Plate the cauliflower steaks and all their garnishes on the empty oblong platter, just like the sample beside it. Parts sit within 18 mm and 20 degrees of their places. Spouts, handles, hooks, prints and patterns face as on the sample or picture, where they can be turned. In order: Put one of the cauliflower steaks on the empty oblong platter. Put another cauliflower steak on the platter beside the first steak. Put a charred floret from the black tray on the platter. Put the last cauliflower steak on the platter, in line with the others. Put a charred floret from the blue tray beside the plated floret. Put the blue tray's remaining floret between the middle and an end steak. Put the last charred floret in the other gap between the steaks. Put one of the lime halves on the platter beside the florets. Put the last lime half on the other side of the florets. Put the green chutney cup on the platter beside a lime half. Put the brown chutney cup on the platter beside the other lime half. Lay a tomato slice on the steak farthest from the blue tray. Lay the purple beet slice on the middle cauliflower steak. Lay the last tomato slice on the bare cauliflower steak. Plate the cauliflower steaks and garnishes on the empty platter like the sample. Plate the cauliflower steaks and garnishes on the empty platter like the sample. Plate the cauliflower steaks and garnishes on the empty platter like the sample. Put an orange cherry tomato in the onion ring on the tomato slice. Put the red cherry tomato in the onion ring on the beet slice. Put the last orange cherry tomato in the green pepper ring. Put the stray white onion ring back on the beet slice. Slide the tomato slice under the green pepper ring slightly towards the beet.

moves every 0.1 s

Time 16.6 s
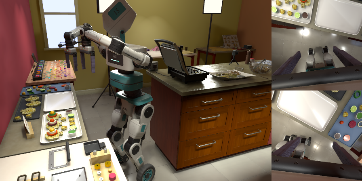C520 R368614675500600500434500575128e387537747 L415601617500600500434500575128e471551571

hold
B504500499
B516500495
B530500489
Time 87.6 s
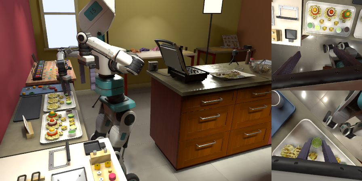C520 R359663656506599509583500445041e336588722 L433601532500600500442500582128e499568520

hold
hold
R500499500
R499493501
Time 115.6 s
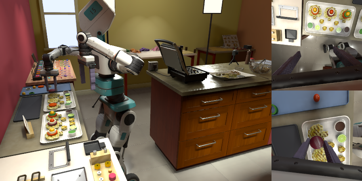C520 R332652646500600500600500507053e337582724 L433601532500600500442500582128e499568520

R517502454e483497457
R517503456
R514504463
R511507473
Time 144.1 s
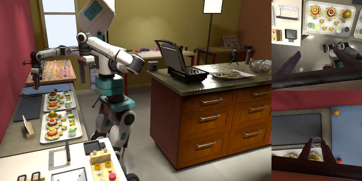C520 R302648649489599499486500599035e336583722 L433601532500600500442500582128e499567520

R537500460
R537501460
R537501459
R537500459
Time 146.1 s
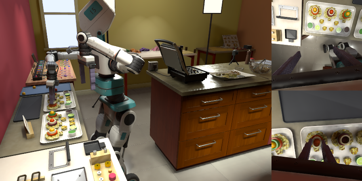C520 R350657599490599498485500599035e332586671 L433601532500600500442500582128e499567520

R499509500500500500514
R500505500
hold
R500500500
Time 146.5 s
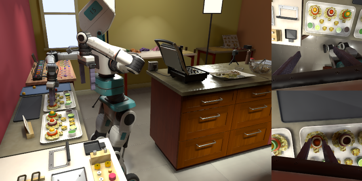C520 R350658599490599498485500599049e332587671 L433601532500600500442500582128e499567520

hold
hold
R500498500
R498493502
R494487505500499501483
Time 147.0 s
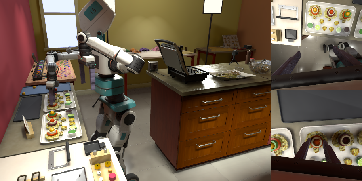C520 R349657600490599498485500599049e331586672 L433601532500600500442500582128e499567520

R485483512500498501500
R475483520500498501500
R465488527500498501500
R459492532500498501500
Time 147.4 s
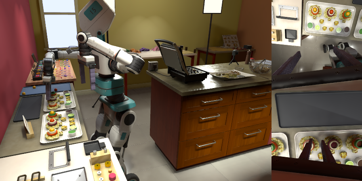C520 R338650607488599497482500598032e330583682 L433601532500600500442500582128e499567520

R457496534500498502500
R457499534500498502500
R457501534501498502500
R456501534501498501500
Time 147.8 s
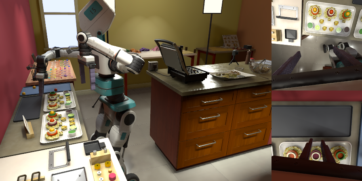C520 R319649622486599497479500598032e330583700 L433601532500600500442500582128e499567520

R456500534500498501500
R457499534500498502500
R457500534500497502500
R457500533500497502500
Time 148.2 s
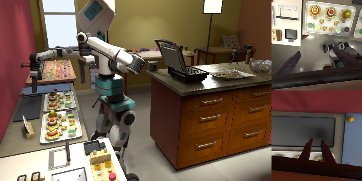C520 R300649637485599496475500597032e332584712 L433601532500600500442500582128e499567520

R457500534500498502500
R457500534500498502500
R456501534500498502500
R457502533500498502500
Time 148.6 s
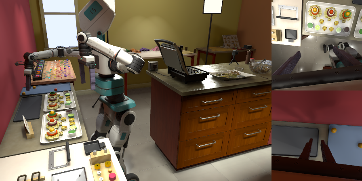C520 R280650652483598495472500596032e334585717 L433601532500600500442500582128e499567520

R460505531500498502500
R464509528500498502500
R474513520500498502500
R484515512500498502500
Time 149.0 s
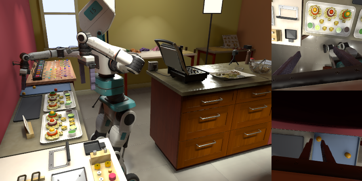C520 R265652663482598494470500595032e334587717 L433601532500600500442500582128e499567520

R493510505
R498503501500499501500
hold
hold
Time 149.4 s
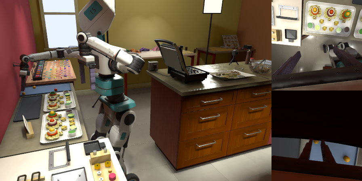C520 R263656665480598493467500595032e334588717 L433601532500600500442500582128e499567520

hold
hold
R500512500e500499500
R500522500e501504500
R500519499e501506500
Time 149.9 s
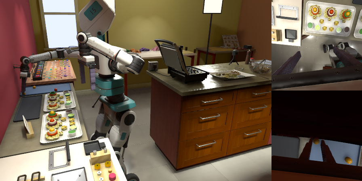C520 R263661665480598493468500595032e334588717 L433601532500600500442500582128e499567520

R500511500
R500504502
R499502504
R498501506
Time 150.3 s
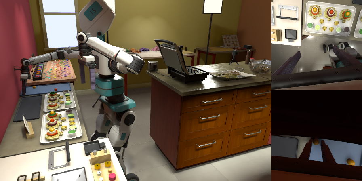C520 R263664666480598493467500595032e334589717 L433601532500600500442500582128e499568520

R497500507
R498500507
R498500506
R499500504
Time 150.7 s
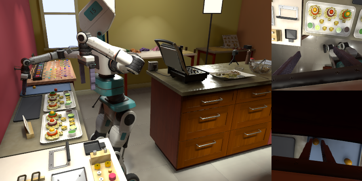C520 R261664669480598493467500595032e334589718 L433601532500600500443500582128e499568520

hold
hold
hold
R500502498500500500505
R500504497500500500492
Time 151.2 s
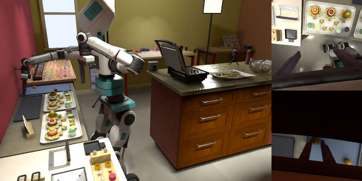C520 R261664669480598493468500595032e334590718 L433601532500600500442500582128e499568520

R500504498
hold
R500500500
R500499500
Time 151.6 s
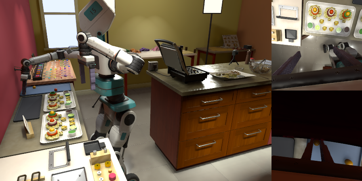C520 R261665668480598493468500595025e334590718 L433601532500600500442500582128e499568520

R500493500
R501486499
R505476496
R510468491
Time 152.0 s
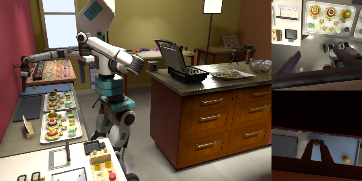C520 R263657667480598493467500595025e334588719 L433601532500600500442500582128e499568520

R521468483
R532474475
R538483469
R540492467
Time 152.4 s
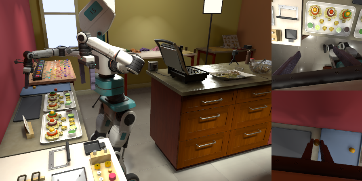C520 R277647656479598493468499595025e335584721 L433601532500600500442500582128e499568520

R541497466
R542500466
R542501466e495495487
R542501466
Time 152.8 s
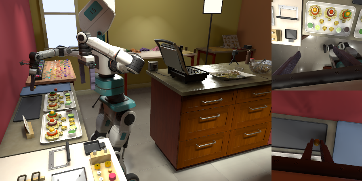C520 R294647643480598494468499595025e334583718 L433601532500600500442500582128e499567520

R542500465
R542500466
R542500466
R542501466
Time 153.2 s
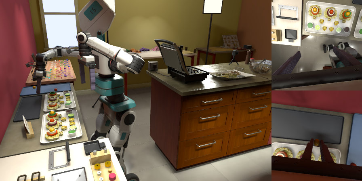C520 R315647626480598494468500595025e331583707 L433601532500600500442500582128e499567520

R541501466
R541500466
R542500466
R541501466
